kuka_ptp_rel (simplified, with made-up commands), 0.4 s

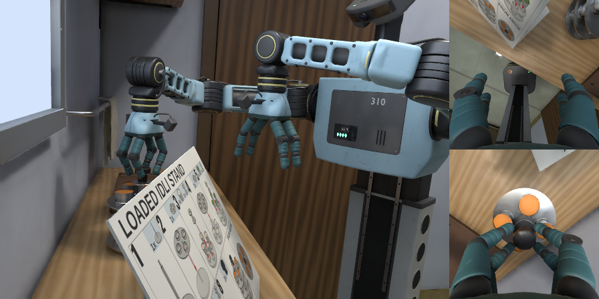R joints 86 43 -75 72 -97 102 -166, 569 -287 184, 0 0 -100, 97 25 0, 30, tips 19 -23 131, 19 23 131, -19 23 131, -19 -23 131. L joints 104 6 -85 87 -76 97 -8, 408 -58 246, 0 0 -100, 0 -100 0, 112, tips 19 66 131, 19 -66 131, -19 -66 131, -19 66 131. Torso joints 667. Base. Camera 1002 455 386, -67 -72 -17, -74 67 7

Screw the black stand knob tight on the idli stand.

R: PTP_REL {A1 -0.01, A2 0.02, A3 0.03, A4 0.16, A5 0.02, A6 0.03, A7 0.13}
R: GRIP(15.3)
R: SET_thumb({thumb_x 0.7, thumb_y 6.9, thumb_z 0.5})
R: SET_index({index_x 0.0, index_y -6.6, index_z -0.3})
R: SET_middle({middle_x 0.0, middle_y -5.8, middle_z 0.1})
R: SET_ring({ring_x 0.0, ring_y 7.5, ring_z 0.8})
